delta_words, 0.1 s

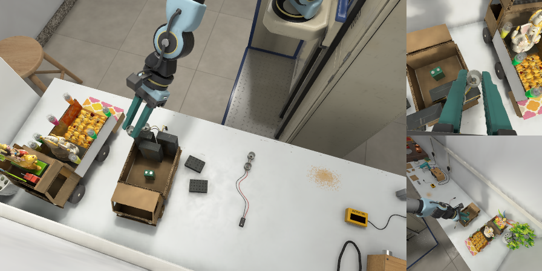R -175 615 299, -49 73 -48, -74 -4 68, 21. Camera 816, 1 91 42, 100 -1 0

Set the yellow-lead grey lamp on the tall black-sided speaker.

R right 1 down 2 near 2 tipaway 0 close 6
